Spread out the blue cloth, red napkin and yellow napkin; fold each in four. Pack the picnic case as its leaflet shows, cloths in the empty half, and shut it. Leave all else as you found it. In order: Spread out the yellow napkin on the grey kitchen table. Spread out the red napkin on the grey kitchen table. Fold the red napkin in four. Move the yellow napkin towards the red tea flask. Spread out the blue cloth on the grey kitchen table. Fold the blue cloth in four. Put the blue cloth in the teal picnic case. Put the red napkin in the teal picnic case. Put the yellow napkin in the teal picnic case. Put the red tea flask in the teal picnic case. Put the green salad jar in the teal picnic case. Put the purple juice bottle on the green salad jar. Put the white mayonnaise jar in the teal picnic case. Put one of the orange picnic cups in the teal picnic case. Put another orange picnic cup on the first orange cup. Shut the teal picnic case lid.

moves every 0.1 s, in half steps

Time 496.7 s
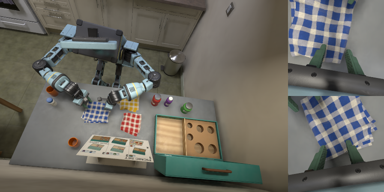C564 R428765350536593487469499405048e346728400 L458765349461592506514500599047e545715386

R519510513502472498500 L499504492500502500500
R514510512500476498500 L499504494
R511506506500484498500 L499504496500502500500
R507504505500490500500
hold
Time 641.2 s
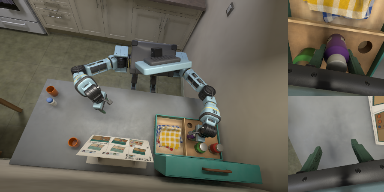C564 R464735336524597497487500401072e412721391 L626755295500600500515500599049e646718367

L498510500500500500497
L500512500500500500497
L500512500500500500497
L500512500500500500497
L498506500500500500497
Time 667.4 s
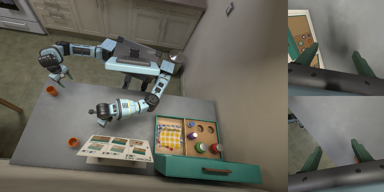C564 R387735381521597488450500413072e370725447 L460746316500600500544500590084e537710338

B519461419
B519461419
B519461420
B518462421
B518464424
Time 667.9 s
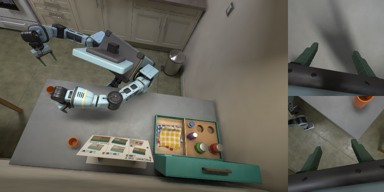C564 R348735423517597483427500432072e351725491 L398746339500600500569500573084e479710338

B517467429
B516469436
B514472442
B512476450
B510481459
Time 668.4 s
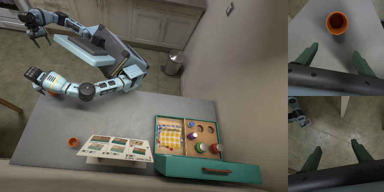C564 R328735460513597479414500449072e346725528 L359746367500600500583500556084e435710349

B508486469
B505490479
B503495489
hold
hold
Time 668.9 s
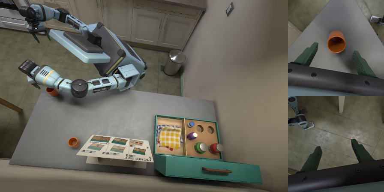C564 R325735469511597479411500454072e347725539 L351746375500600500586500552084e422710354

hold
hold
L500502500
L504514499
L506528499500500500497
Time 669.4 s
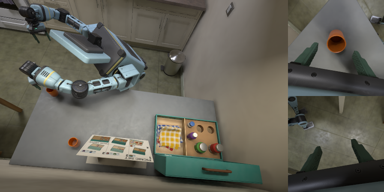C564 R325735469511597479411500454072e347725539 L351748375500600500586500552084e423711353

L508542499
L508550499500498500500
L506554499
L502552500500500500496
L500546500
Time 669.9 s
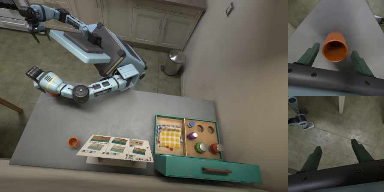C564 R325735469511597479411500454072e347725539 L352761374500600500585500552077e424717348

L500536500
L500522500
hold
hold
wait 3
L502500500
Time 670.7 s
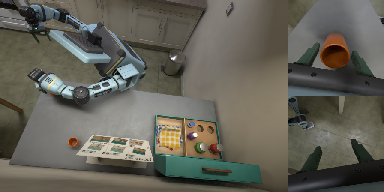C564 R325735469511597479411500454072e347725539 L352765374500600500585500552077e424720348

hold
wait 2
L500500500500500500497
hold
L500500500500500500497
L500500500500500500497
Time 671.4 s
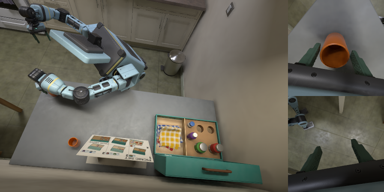C564 R325735469511597479411500454072e347725539 L353765374500600500585500552074e424720347

hold
L500500500500500500497
hold
L500500500500500500497
hold
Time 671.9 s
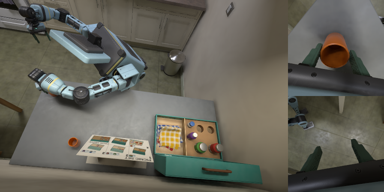C564 R325735469511597479411500454072e347725539 L353765374500600500585500552065e424720347

L500500500500500500497
hold
L500500500500500500497
hold
L500500500500500500497
hold
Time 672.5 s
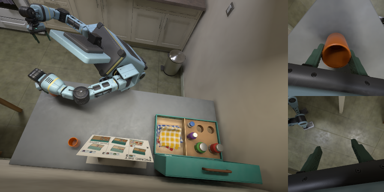C564 R325735469511597479411500454072e347725539 L353765374500600500585500552057e424720347

L500500500500500500497
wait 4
L502494498
L502486498
L504472497
L507462495
L517454484500498500500
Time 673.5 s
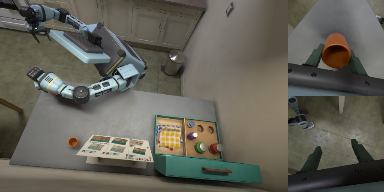C564 R325735469511597479411500454072e347725539 L354759373500600500585500552057e425717347

L528452476
L539452468
L544454465
L548460462
L549466460
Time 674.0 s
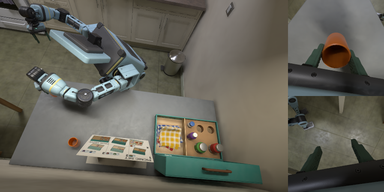C564 R325735469511597479411500454072e347725539 L364747365500600500585500553057e434712339

L553474457
L557478459
L559486458
L559492456e558496461
L559496456500502498500e562492464
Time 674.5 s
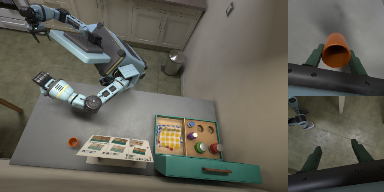C564 R325735469511597479411500454072e347725539 L379742354500600500585500553057e448710327

L561498456e569486467
L561498456e569492469
L561498456e566500471
L561498456e564506474
L563498456500502500500e567508475
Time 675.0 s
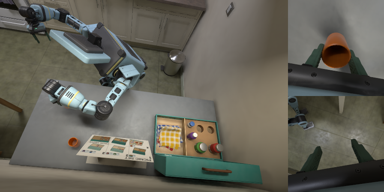C564 R325735469511597479411500454072e347725539 L395742342500600500585500552057e466709319

L563498457
L561498458
L559498456
L555498459
L548498464
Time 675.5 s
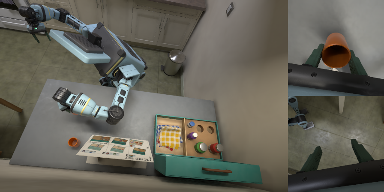C564 R325735469511597479411500454072e347725539 L411742330500600500586501551057e483713314

L540498472
L527500481
L516500489
L507500495500502498500
hold
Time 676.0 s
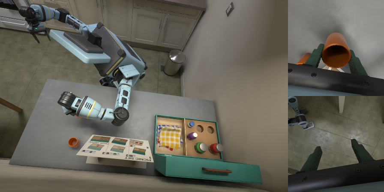C564 R325735469511597479411500454072e347725539 L418741325500600500586500551057e489714313

hold
B500501501
B499503505
L500500500 B496506514
B493510524
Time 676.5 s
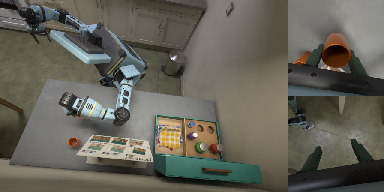C564 R326735466512597479412500452072e346725536 L421742324501600500585500552057e492714313

B491514534
B488518543
B486522552
L502500500500500502500 B483526560
B481528566
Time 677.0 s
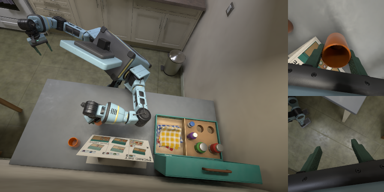C564 R339735437515597481421500438072e347725509 L457741313500600500575500566057e529714314

B480530571
L500498502 B478531576
B477533579
B477533581
B477534581
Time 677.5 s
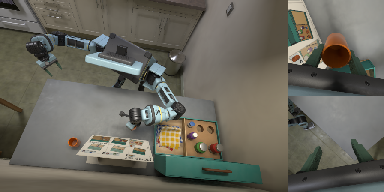C564 R371735394520597486442500419072e358725466 L519741308500600500554500584057e588714330

B477533581
B477533579
B478531576
B479530571
B481527565
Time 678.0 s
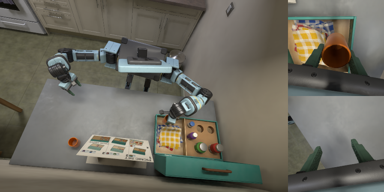C564 R414735362523597493468500405072e381725427 L580741322500600500528500596057e640714363

B484524558
B486521551
B489518543
B491514534
B494510524
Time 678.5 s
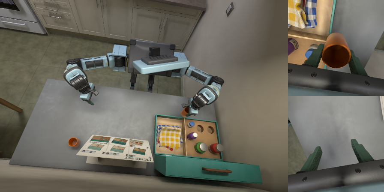C564 R445735349524597497485500401072e401725407 L616741339500600499510501600057e667714390

B496506513
hold
hold
hold
hold
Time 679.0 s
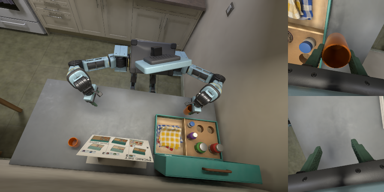C564 R448735347524597497487500401072e403725405 L619741342500600500508500600057e670714393

hold
hold
hold
L506500499
L515500495
L531500490500502500500
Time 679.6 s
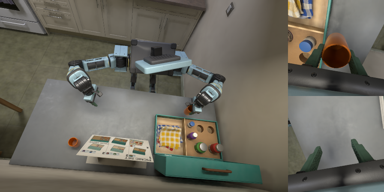C564 R449735347524597497487500401072e403725405 L621741342500600500508500600057e671715394

L542500488
L552500484500504500500
L559500481500504500500
L561500478500504500500
L561500478500504500500
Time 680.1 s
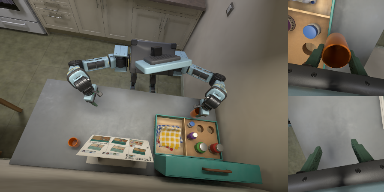C564 R449735347524597497487500401072e403725405 L635742337500600500511500599057e673717397

L559500477500504498500
L558502473500504498500
L558502471500506500500
L557502469e495492493
L554504465500504498500
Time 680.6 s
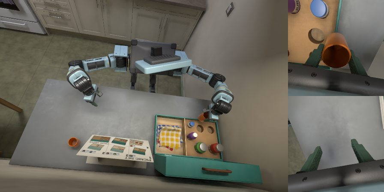C564 R449735347524597497487500401072e403725405 L651742329499600500515500599057e673717397

L552504464500504498500
L550508462500504500500
L549508460500504500500
L547510457500504498500
L544510455500504498500
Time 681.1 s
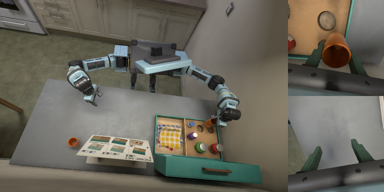C564 R449735347524597497487500401072e403725405 L664744319500600501519500598057e668716391

L541510460498504498500
L536508465498504498500
L524504475
L513502485
L507500495
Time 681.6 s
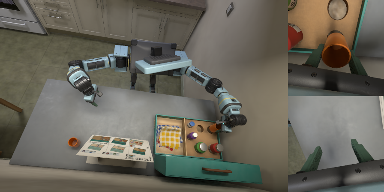C564 R449735347524597497487500401072e403725405 L672746311500600500521500598057e662715383

hold
L500500500
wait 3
L500500498
hold
hold
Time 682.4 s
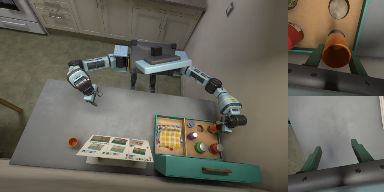C564 R449735347524597497487500401072e403725405 L672746310500600500521500598057e661715383

hold
L498504500
L498508500
L500512500
L500516500500502502500
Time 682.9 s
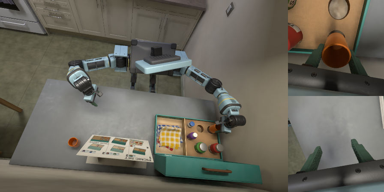C564 R449735347524597497487500401072e403725405 L672748310500600500521500598057e662716383

L498516500
L498516500
L498514500
L500510500502500500500
L500506500
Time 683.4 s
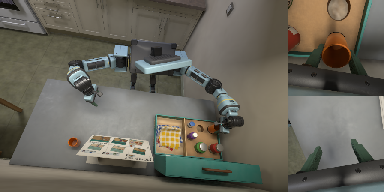C564 R449735347524597497487500401072e403725405 L672751310500600500522500598057e663718384

hold
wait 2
L500502500
L502504500
L502506500
L500506500
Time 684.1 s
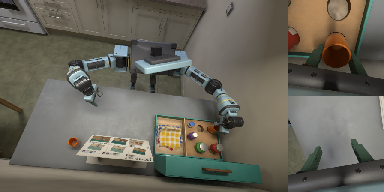C564 R449735347524597497487500401072e403725405 L672752310500600501522499598057e663719384

L500506500
L500506500
L500508500
L500508500
hold
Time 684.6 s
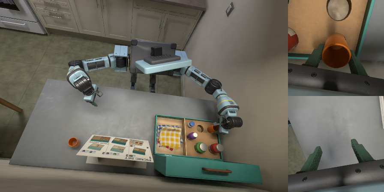C564 R449735347524597497487500401072e403725405 L672754310500600501522499598057e663720384

hold
hold
L500504500
L500510500
L500514500
L500514500
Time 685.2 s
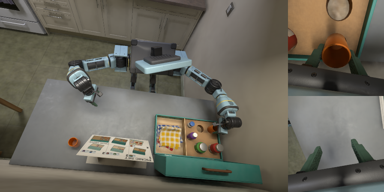C564 R449735347524597497487500401072e403725405 L672756310500600501522499598057e664721384

L500512500
L500512500
L500512500
L500512500
L500512502
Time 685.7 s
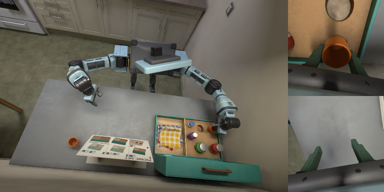C564 R449735347524597497487500401072e403725405 L672760310500600501522499598057e665722385

L500512502
L500508500
hold
hold
hold
L500500500500500500513
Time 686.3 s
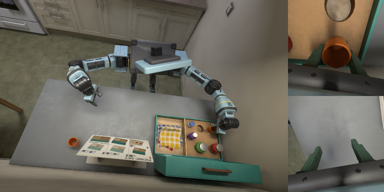C564 R449735347524597497487500401072e403725405 L672762310500600501522499598057e665723385

hold
hold
hold
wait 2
L500494500
L500486500
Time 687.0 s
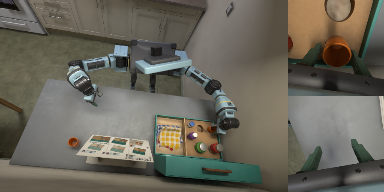C564 R449735347524597497487500401072e403725405 L672761310500600501522499598070e665723385

L500474500
L498464500
L492450500
L486442501
L471450508500498500500
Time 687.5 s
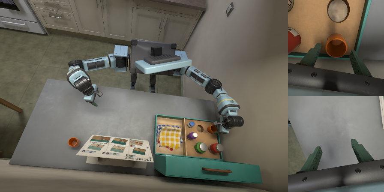C564 R449735347524597497487500401072e403725405 L670749311500600501522500598070e663718384

L454464513
L439480520500496500500
L431490523e518498521
Re502500500 L428496526500496500500e516498519
L425496524500496500500
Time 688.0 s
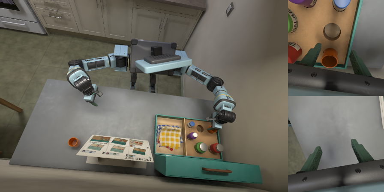C564 R449736348524597497487500401072e403724405 L653745317500600500519500598070e666716388

L425500524500496502500
L423494523500496502500
L425496524500496500500
L424496520500496500504
L423498515
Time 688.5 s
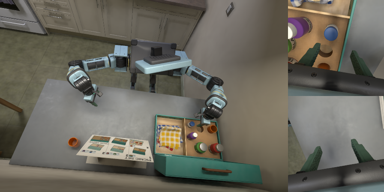C564 R449735347524597497487500401072e403725405 L632744323501600500515500599074e666716387

L423502511
L424502506500498502500e478488482
L422500507500498502505
L422498507
L422500507
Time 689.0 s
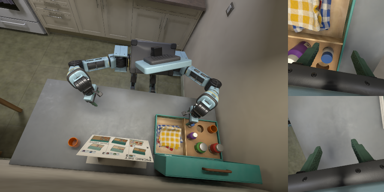C564 R449735347524597497487500401072e403725405 L611744325500600500514500599079e659714382

L422502505500498500500
L422502505500496500503
L422502507500494500500
L424502506500492500500
L428500506500494502500
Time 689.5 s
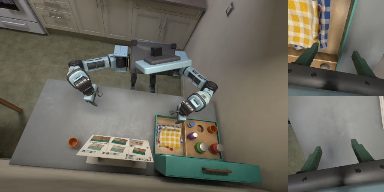C564 R449735347524597497487500401072e403725405 L591744326501600500509500600082e649713374

L432500505500494502500
L443502503e464486484
L456502502500496500500e471486489
L472500501e480494492
L482500501
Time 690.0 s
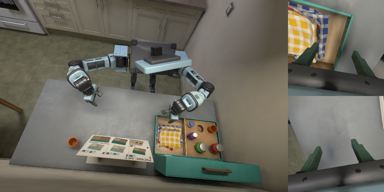C564 R449735348524597497487500401072e403725405 L579745327500600500506500600082e640710370

hold
hold
hold
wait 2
B501498498
B502495496
